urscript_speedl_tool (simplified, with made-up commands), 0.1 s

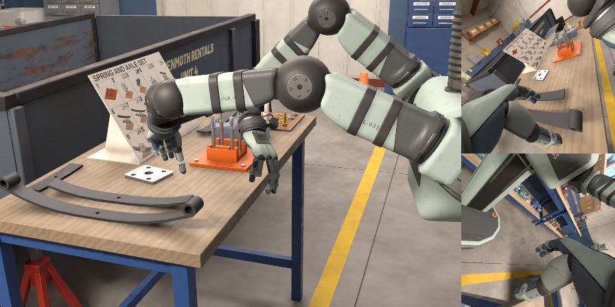R 54 491 1163, -17 98 -14, 46 -5 -89, 71, tips 13 -3 104, 20 81 105, 5 81 105, -8 34 56. L -131 412 1108, 17 98 14, 45 5 -89, 72, tips 13 3 104, 20 -82 106, 5 -82 105, -8 -34 56. Base. Camera 1388, -1 34 94, 100 3 0

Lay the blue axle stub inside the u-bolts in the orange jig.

right: speedl(in_tool([-0.002, 0.004, 0.000, 0.00, 0.00, 0.00]), a=5)
right: rq_move(29)
right: set_thumb([0.000, 0.000, 0.000])
right: set_index([0.000, 0.000, 0.000])
right: set_middle([0.000, 0.000, 0.000])
right: set_ring([0.000, 0.000, 0.000])
left: speedl(in_tool([-0.002, 0.002, -0.005, 0.00, 0.00, 0.00]), a=5)
left: rq_move(28)
left: set_thumb([0.000, 0.000, 0.000])
left: set_index([0.000, 0.000, 0.000])
left: set_middle([0.000, 0.000, 0.000])
left: set_ring([0.000, 0.000, 0.000])
set_base([0.104, -0.225, -0.26])
